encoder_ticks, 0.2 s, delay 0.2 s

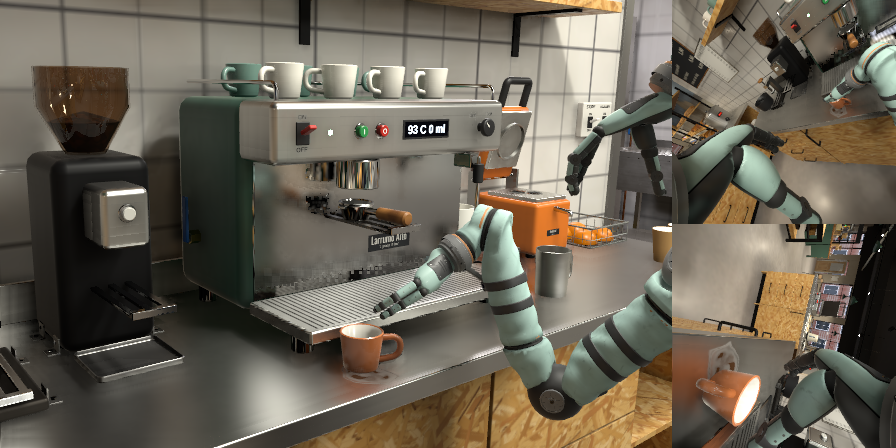R joints 44 14 28 124 88 -133 -30, 544 -285 1018, 75 -22 -63, 30 95 2, 81, tips 13 -11 103, 18 89 104, 4 90 105. L joints 163 42 -77 104 -100 115 -120, 276 -53 1255, 0 0 -100, -100 0 0, 81, tips 13 10 103, 18 -89 104, 3 -89 105. Torso joints 195. Camera 509 802 1371, 12 -97 -20, -99 -12 2
2554,2212,2365,3459,3051,538,1708,81,13,-11,103,18,89,104,4,90,105,3901,2529,1167,3227,912,3360,681,81,13,10,103,18,-89,104,3,-89,105,195

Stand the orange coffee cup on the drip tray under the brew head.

2539,2182,2363,3451,3019,569,1626,81,13,-11,103,18,89,104,4,90,105,3901,2529,1167,3228,912,3360,681,81,13,10,103,18,-89,104,3,-89,105,195
